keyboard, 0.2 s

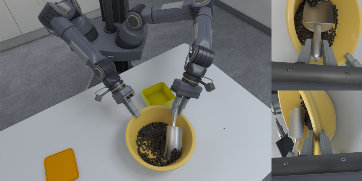R -6 690 407, 56 57 -60, -38 82 42, 11. L 148 654 401, -36 77 -53, -84 -51 -18, 21. Camera 778, -1 79 61, 100 1 0

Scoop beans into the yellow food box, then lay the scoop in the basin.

R> x2 L> a4 r1 w4 k2 e5 l8 x21
